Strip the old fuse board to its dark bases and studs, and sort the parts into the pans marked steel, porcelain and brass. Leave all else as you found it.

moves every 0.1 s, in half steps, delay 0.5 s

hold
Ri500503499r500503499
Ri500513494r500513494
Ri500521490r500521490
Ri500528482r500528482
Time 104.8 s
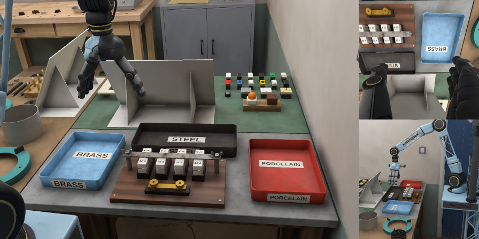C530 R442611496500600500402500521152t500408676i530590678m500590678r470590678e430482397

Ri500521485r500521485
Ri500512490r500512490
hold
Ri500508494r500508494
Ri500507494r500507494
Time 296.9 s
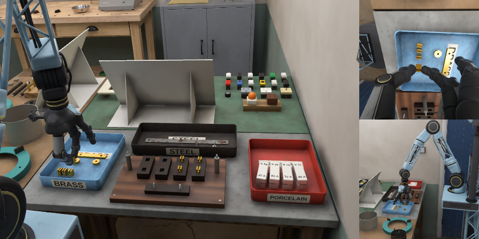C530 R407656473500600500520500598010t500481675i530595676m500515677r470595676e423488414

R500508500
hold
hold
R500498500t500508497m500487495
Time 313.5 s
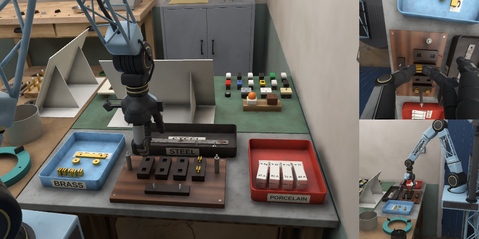C530 R463644464501600500514500599010t500482675i530598675m500515677r470600675e443485394

R386538516
R426552511
R466554505
R492536500
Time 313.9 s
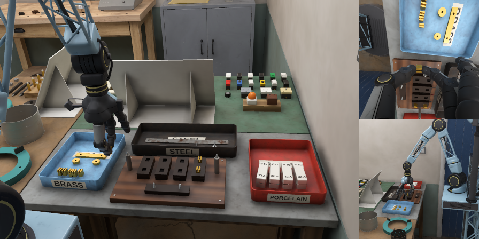C530 R435644468501600500513500599010t500482675i530597676m500515677r470600675e432483398

hold
hold
hold
hold
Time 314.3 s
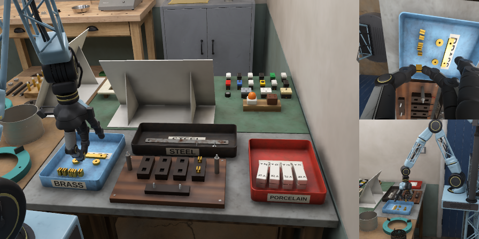C530 R415653471500600499513501599010t500482675i530595676m500515677r470600675e425486410

R502524500
R502548500
R502558502
R500546502
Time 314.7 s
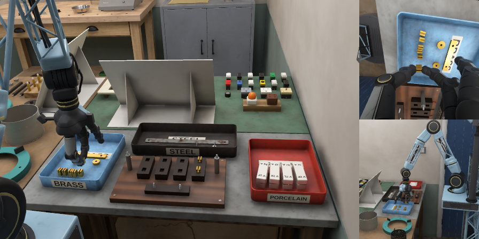C530 R415655471500600500513500599010t500482675i530595676m500515677r470600675e425487411

R500530500
R500518500
R500508500
hold
